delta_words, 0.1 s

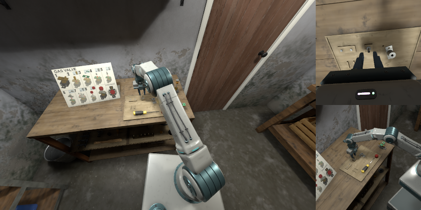R -130 607 636, 0 100 0, 99 0 13, 28. Camera 691, 0 77 64, 100 0 0

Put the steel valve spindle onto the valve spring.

R right 1 down 9 away 1
